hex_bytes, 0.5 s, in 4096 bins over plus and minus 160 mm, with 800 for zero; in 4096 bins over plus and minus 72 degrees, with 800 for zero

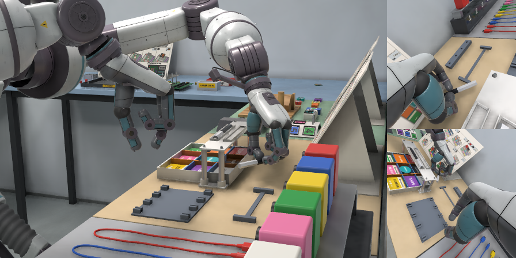R -92 251 962, -1 100 0, 96 1 27, 6, tips 22 39 153, 24 77 154, 9 54 93. L 154 358 1154, -11 99 -7, -58 0 82, 0, tips 24 -44 132, 27 -70 135, 9 -55 86. Base. Camera 406, 0 23 97, 100 2 0

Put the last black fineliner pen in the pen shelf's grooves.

800800800800800800F2780080080080080080080080080084CB6B44C81F81C576FFF8047C27ED80E8377E48017F67BE800800800
